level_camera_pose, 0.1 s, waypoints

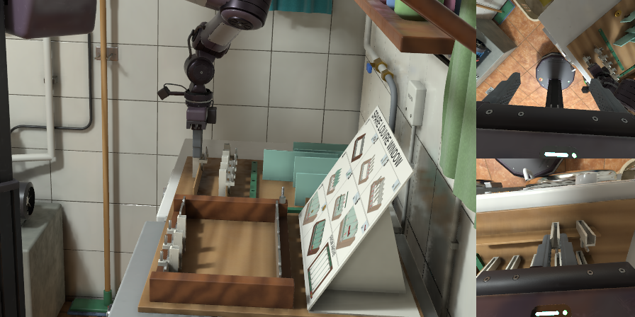R -78 586 1793, 0 100 0, 4 0 100, 13. L -143 190 2022, 0 100 0, 68 0 -74, 110. Base. Camera 669, 1 32 95, 100 -4 0
R480647698500600500504500600013 L464548755500600500568500426110 B500500500

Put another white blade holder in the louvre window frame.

R481645698500600500504500600000
